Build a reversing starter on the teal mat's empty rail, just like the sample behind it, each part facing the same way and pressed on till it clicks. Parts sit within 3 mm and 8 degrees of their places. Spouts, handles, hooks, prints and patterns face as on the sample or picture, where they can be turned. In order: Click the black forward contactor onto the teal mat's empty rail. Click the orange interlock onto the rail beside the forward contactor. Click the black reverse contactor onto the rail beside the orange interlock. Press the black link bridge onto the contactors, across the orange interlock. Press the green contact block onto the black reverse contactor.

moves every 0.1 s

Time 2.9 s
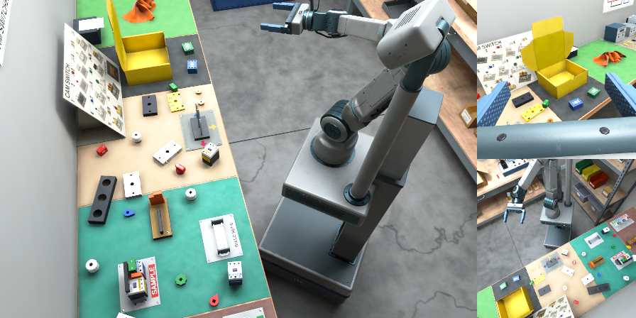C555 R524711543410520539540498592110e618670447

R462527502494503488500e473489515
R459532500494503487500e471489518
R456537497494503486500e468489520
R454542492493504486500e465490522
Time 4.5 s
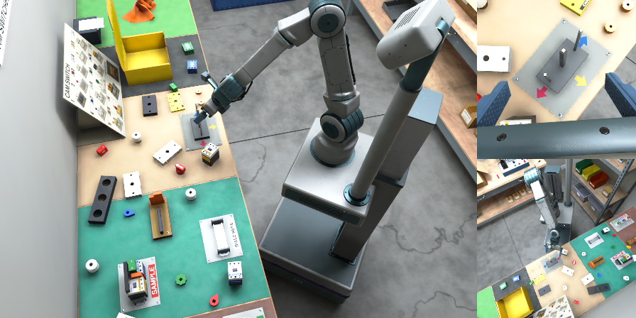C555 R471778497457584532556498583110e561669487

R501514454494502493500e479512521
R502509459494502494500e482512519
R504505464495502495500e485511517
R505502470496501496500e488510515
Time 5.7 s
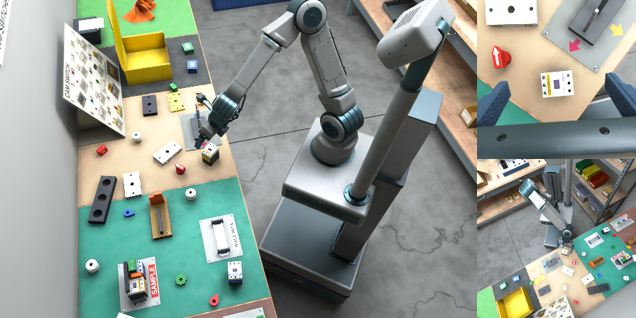C555 R473782471470592523560500580110e550677499

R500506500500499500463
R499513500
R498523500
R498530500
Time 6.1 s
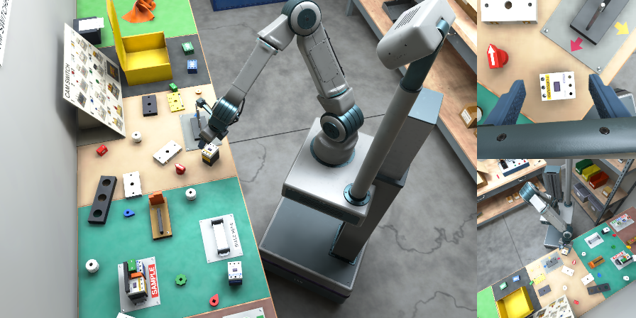C555 R473789471470592523560500580073e546679499

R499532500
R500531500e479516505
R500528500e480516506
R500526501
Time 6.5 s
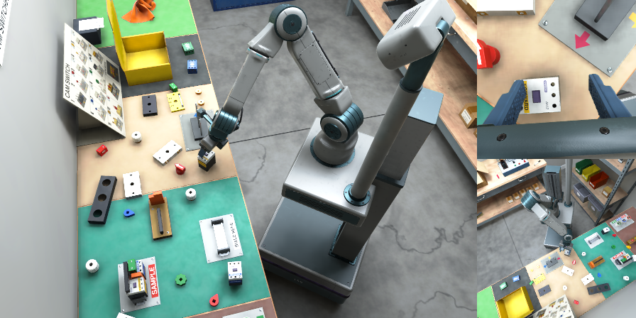C555 R472799470468592522560501580073e537685501

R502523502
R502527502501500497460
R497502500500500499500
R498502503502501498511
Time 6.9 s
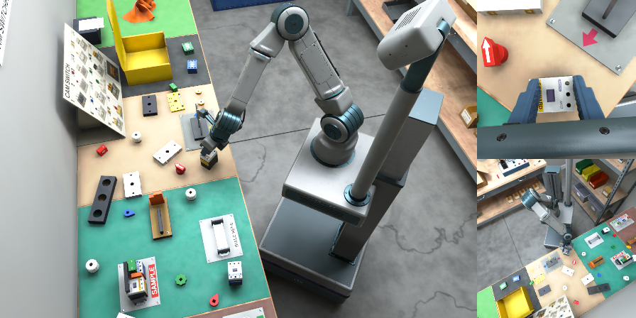C555 R471799469463591519559507580037e538684500

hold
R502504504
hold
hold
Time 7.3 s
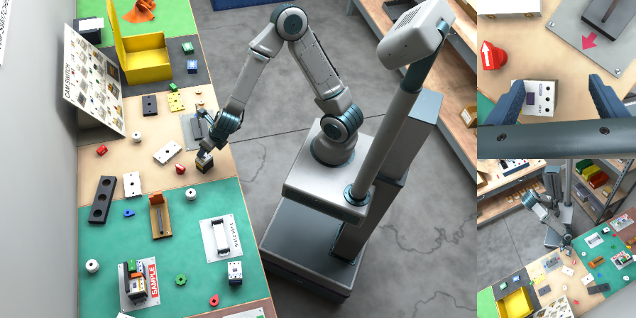C555 R471800469464591520559506580073e538684500

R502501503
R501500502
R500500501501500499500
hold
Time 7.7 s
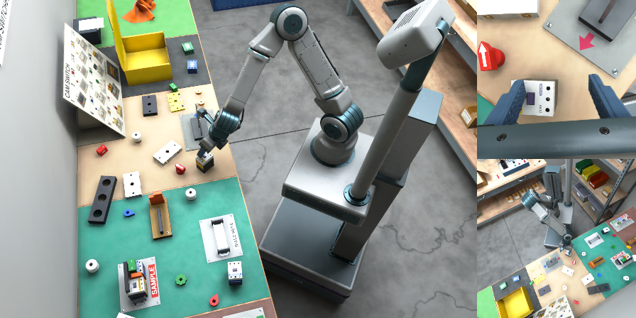C555 R471800470465591520560505580073e538684500

R500500500500500500460
R500496500501501498460
R501491501502502497460
R497487495503504496467
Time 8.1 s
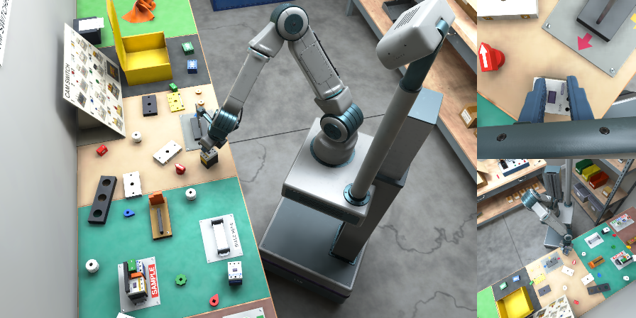C555 R471797470468592523561502579008e538684500

R494486487503507496500
R492489483501507497500
R493495485500506499500
R496498491500504500500
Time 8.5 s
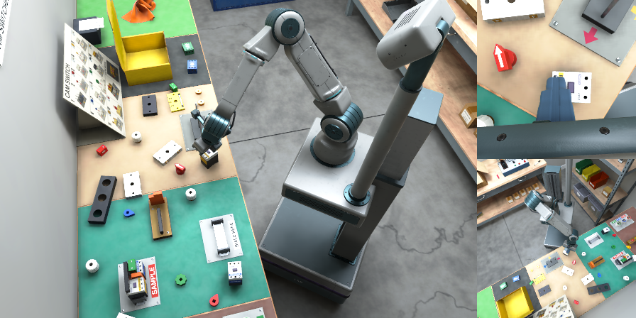C555 R468794464474593527568498573000e535685496

hold
hold
R500500501
hold
hold
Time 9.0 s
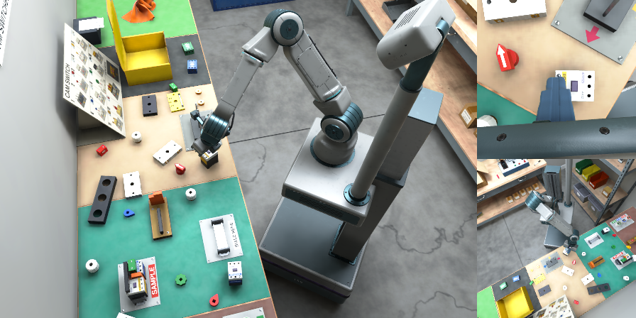C555 R468794463474593527569498573000e534685495

R502500503500502500540
R505501506500504500540e501499503
R507501508500505501540e503498504
R507501509500505501540e504497503
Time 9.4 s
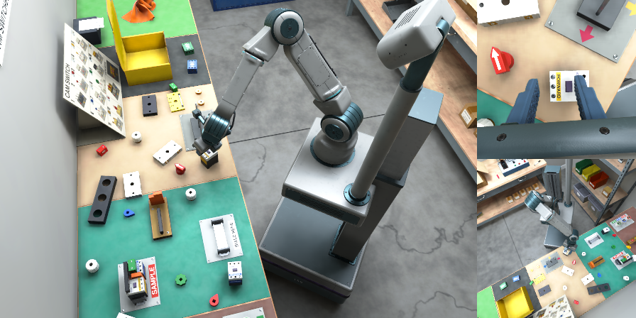C555 R469794465474592528572499569040e534685496

R507500509500504500533
R506500507500504500500
R503500504
R501500502
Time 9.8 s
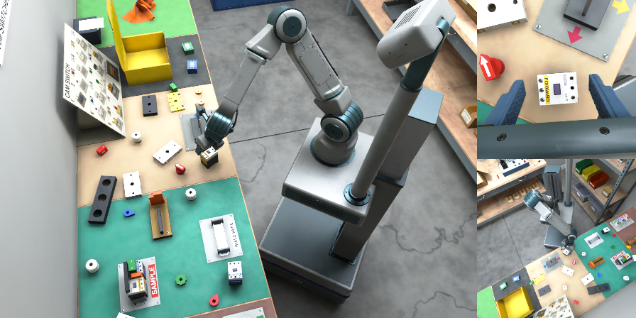C555 R472794468476592530576499565073e536683496

hold
hold
R500507500
R500515499499500500500
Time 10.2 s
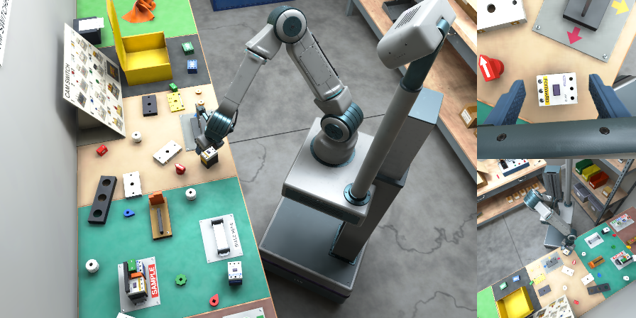C555 R472795468476592530576499566073e535684496

R500523499
R500526500
R501523500
R501517500
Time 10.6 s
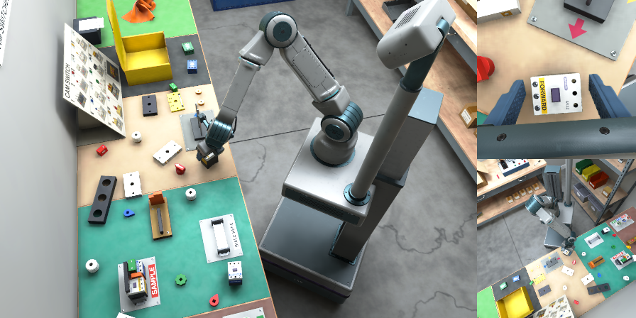C555 R472805468476593529575499566073e529689497

R501508500
hold
hold
R500500500500500501460
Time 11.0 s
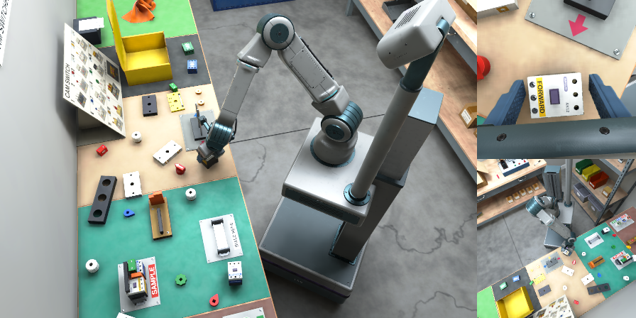C555 R472807468476593529576499566073e528690496

R500500500500500501460
R500500500500500500460
R500500500500500500490
R500500500500500500490
R500500500500500500490
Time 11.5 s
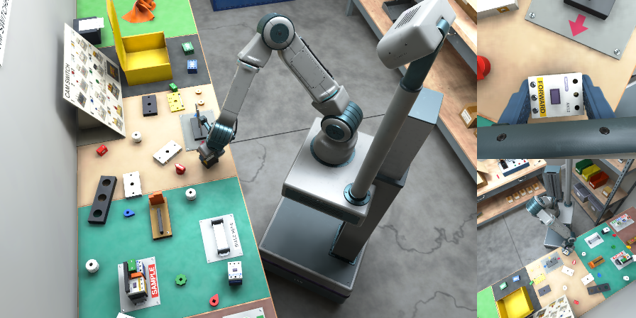C555 R472807468475592529576500565053e528690496

hold
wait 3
R500493500
R500485500
R500470499500499500500e518486500
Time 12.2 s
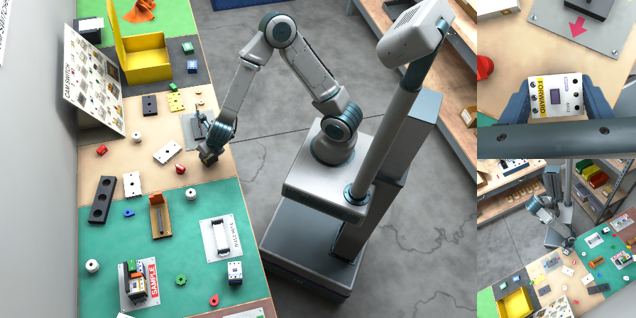C555 R472803468475593529575500566053e530688496

R500459496500496500500e525481500
R501458484500487500500
R502466472500476500500
R503477464500469500500
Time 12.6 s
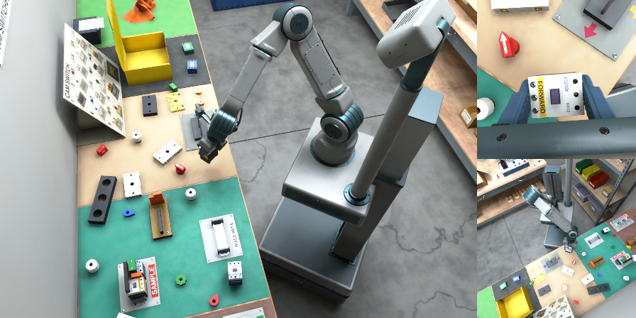C555 R472788460469593522558500582053e540681495

R504486462500467500500
R504492461500467500500e501502505
R505495460500466500500
R505497460499466500500
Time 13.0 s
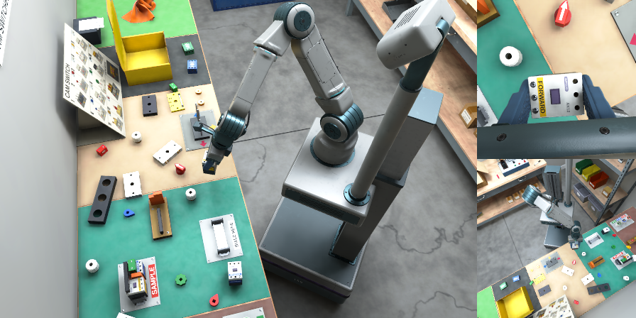C555 R474785446463593508519499598053e541680497

R506498460499466500500
R506499461500466499500
R506500461500466499500
R506500461499467500500e477522511
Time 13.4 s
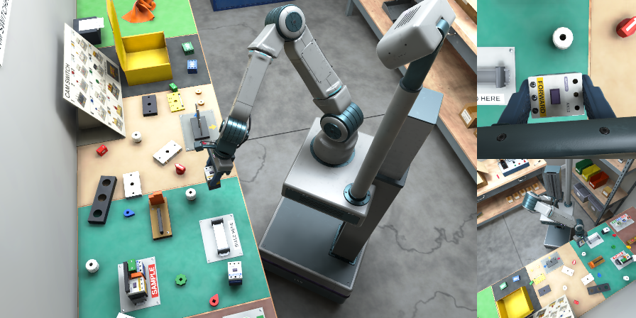C555 R476785427465593487465500594053e535686500

R507500460499467500500e474525510
R507500461500466500500e473528507
R508500461500466500500
R508500462499466500500
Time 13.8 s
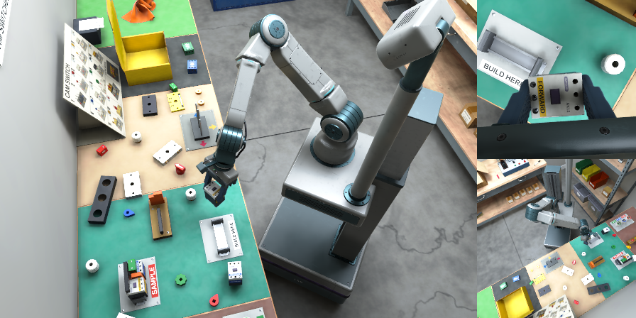C555 R479786413474593474429500571053e524697503

R509501462499466500500
R509503462499466500500
R509503462500466500500
R509505463500466500500
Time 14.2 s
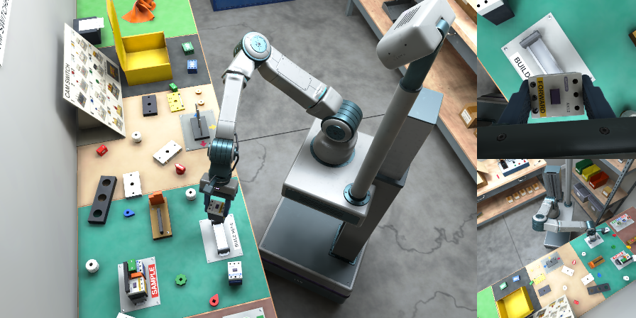C555 R483787395492593464403500523053e512711499

R509508464499466500500
R508513467499469500500
R507517472499474500500
R505517483500483500500
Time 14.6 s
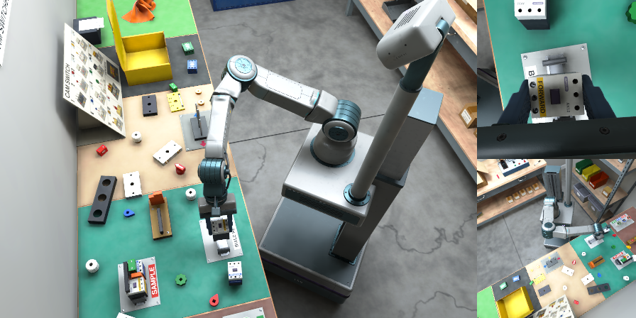C555 R486794382508593463402501482053e501725489

R502514493500492500500
R500507499
R500502501
R501499501
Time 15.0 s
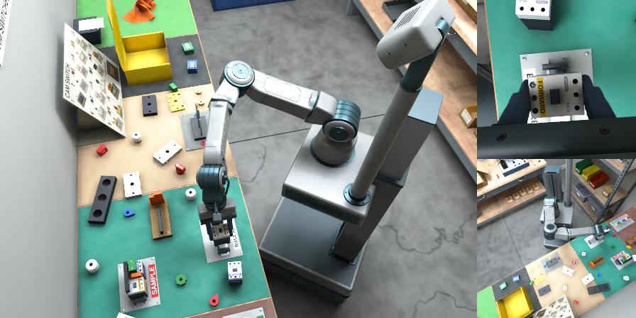C555 R486797381509593464402501478053e499729487

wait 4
R500498501
hold
hold
hold
R501503498500500501500
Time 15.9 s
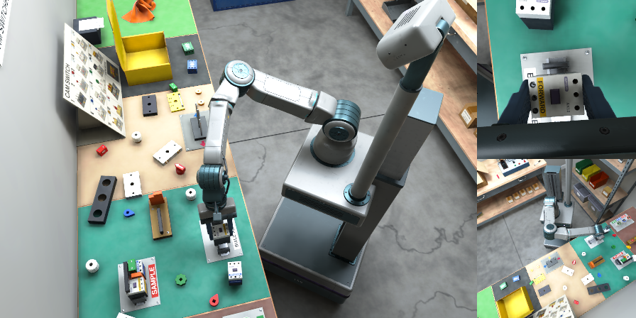C555 R486797381509593464402501478053e499729487

R502508497
R502513497e496510497
R501515498e496512498
R500513500e497509498
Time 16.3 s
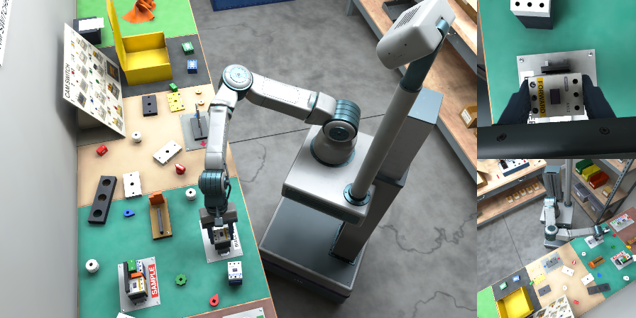C555 R487804380508593464402500478053e498732486

R500509500e499503500
R500509501
R500512501
R500515501
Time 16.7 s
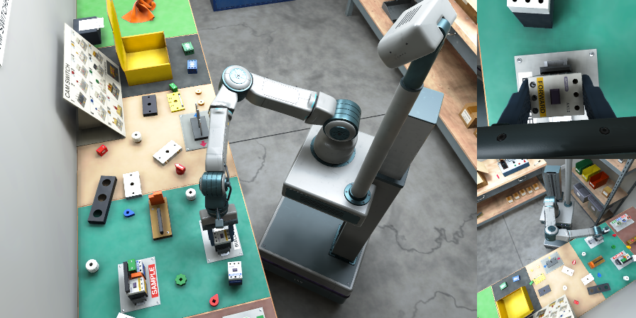C555 R487806380508592463402500478053e498733485

R500519501502499500500
R500520501
hold
hold
R500514501
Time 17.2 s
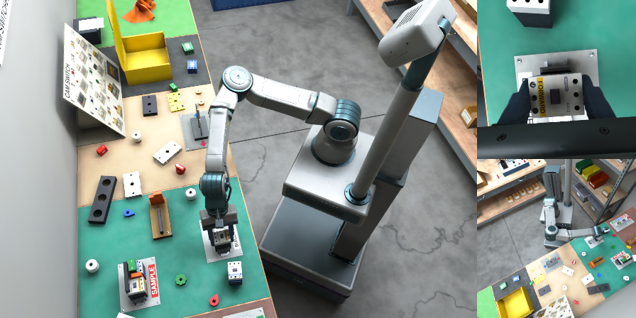C555 R487806380508592463402500478053e498733485

R500509501
R500503501501499500500
R500498501
hold
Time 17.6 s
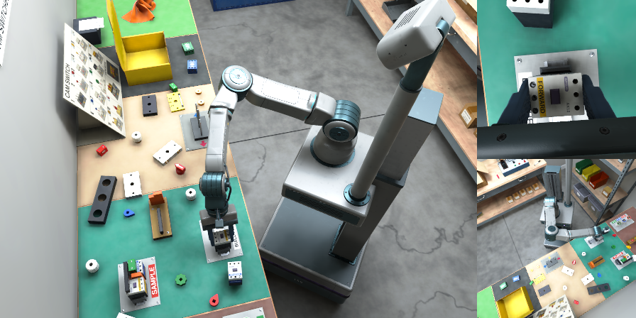C555 R487806380508592463402500478053e498733486

R500497501
hold
hold
R500498501501499500511
hold
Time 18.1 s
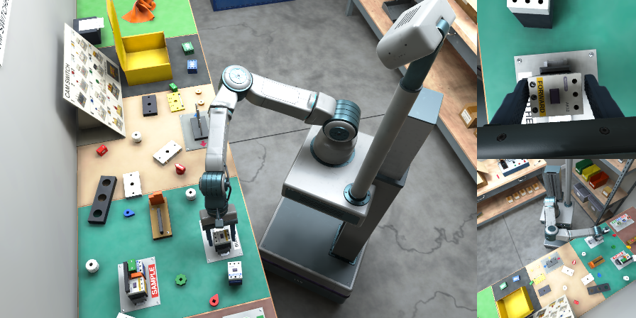C555 R487805380508593463402500478064e498733486

hold
hold
R500501500500500500500
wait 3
R500494500
